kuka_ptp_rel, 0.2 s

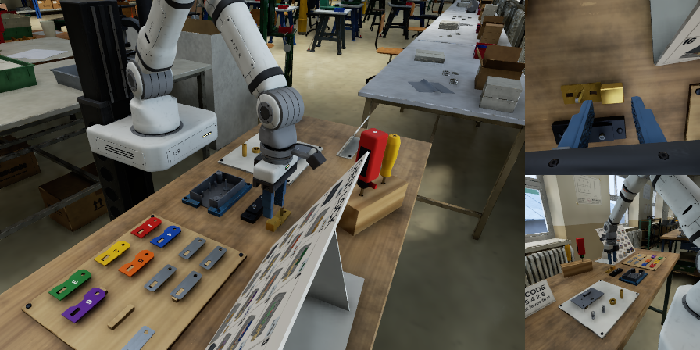R joints 20 37 98 -1 46 -19, 587 -193 52, -1 -1 -100, -1 -100 1, 42. Torso joints 508. Base. Camera 843 -729 490, -40 75 -52, 87 48 2

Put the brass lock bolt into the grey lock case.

PTP_REL {A1 -0.05, A2 1.37, A3 0.10, A4 -0.02, A5 -1.43, A6 0.09}
